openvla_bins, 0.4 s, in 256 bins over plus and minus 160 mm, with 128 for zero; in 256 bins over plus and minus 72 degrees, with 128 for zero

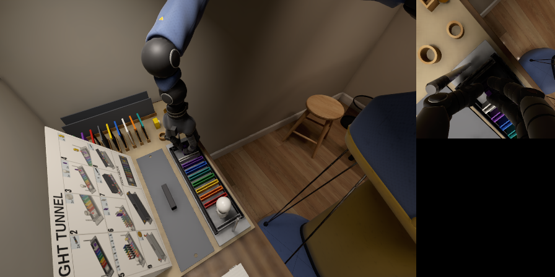R -94 29 743, 1 61 79, 96 21 -17, 4, tips 0 -14 176, 15 12 178, -15 12 178. Base. Camera 663, 1 -62 -78

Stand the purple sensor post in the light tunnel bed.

128 128 128 128 128 128 20 128 124 129 128 132 129 128 132 129 128 128 128
